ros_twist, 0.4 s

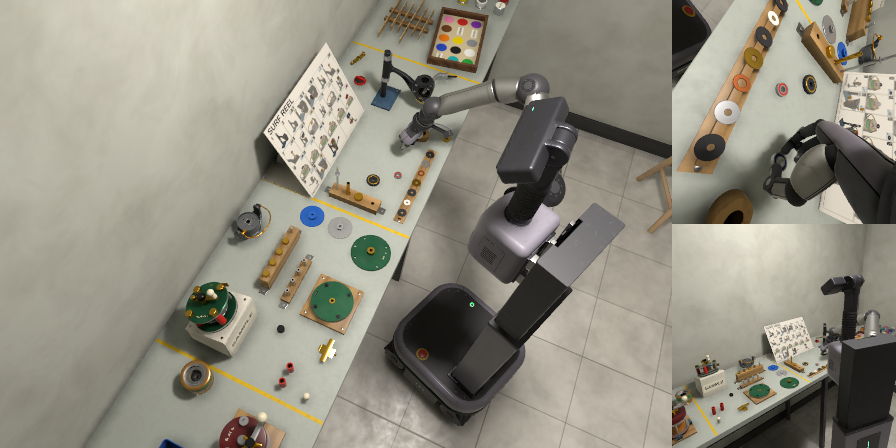R 527 -183 50, 20 -41 -89, 23 90 -36, 9, tips 15 23 91, 15 53 92, 6 38 53, -9 36 47. Base. Camera -141 798 1515, 36 -34 -87, -68 -73 0

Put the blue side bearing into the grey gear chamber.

twist: {linear: {x: 0.047, y: -0.072, z: 0.042}, angular: {x: -0.64, y: -0.31, z: -0.07}}
gripper: {position: 0.000}
thumb: {thumb_x: 0.000, thumb_y: 0.000, thumb_z: 0.000}
index: {index_x: 0.000, index_y: 0.000, index_z: 0.000}
middle: {middle_x: 0.000, middle_y: 0.000, middle_z: 0.000}
ring: {ring_x: 0.000, ring_y: 0.000, ring_z: 0.000}
cmd_vel: {linear: {x: 0.000, y: 0.000}, angular: {z: 0.000}}
